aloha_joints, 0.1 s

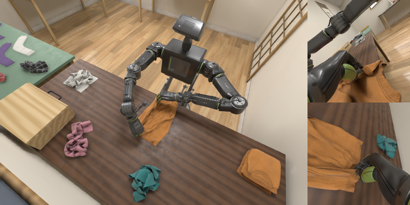R joints 93 4 -89 36 103 -74 -36, 629 -35 38, -10 -23 -97, 39 88 -25, 0, tips 16 48 121, 23 57 126, 3 54 124, -13 50 122, -27 51 109. L joints 93 48 -106 132 60 -14 24, 338 -23 45, 10 -46 -88, -17 86 -47, 0, tips 15 -41 124, 22 -53 126, 3 -49 125, -13 -47 122, -28 -49 109. Torso joints 244. Base. Camera 910 191 886, -51 -23 -83, -48 88 5
[1.632, 0.839, -1.854, 2.305, 1.050, -0.251, 0.415, 0.00, 0.015, -0.041, 0.124, 0.022, -0.053, 0.126, 0.003, -0.049, 0.125, -0.013, -0.047, 0.122, -0.028, -0.049, 0.109, 1.619, 0.078, -1.551, 0.623, 1.806, -1.297, -0.633, 0.00, 0.016, 0.048, 0.121, 0.023, 0.057, 0.126, 0.003, 0.054, 0.124, -0.013, 0.050, 0.122, -0.027, 0.051, 0.109, 0.244, 0.000, 0.000, 0.000]

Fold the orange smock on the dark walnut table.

[1.585, 0.833, -1.822, 2.301, 1.007, -0.259, 0.433, 0.00, 0.021, -0.080, 0.100, 0.019, -0.027, 0.114, 0.005, -0.038, 0.118, -0.013, -0.047, 0.122, -0.028, -0.048, 0.109, 1.609, 0.069, -1.544, 0.601, 1.810, -1.294, -0.646, 0.00, 0.021, 0.077, 0.102, 0.019, 0.033, 0.114, 0.004, 0.044, 0.120, -0.013, 0.049, 0.122, -0.027, 0.052, 0.109, 0.244, 0.000, 0.000, 0.000]
